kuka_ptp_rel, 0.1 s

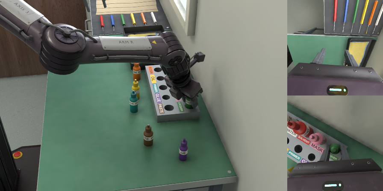R joints 59 37 -72 60 -51 -11 65, 651 -221 853, 35 25 -90, 58 -82 0, 30. L joints 98 86 -115 128 -66 -17 38, 373 332 950, 21 -1 -98, 98 0 21, 60. Torso joints 803. Base. Camera 383 -1126 1610, 10 78 -62, 99 -13 -1

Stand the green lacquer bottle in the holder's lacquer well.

R: PTP_REL {A1 0.00, A2 0.02, A3 0.00, A4 -0.06, A5 0.02, A6 0.06, A7 -0.07}
R: GRIP(44.0)
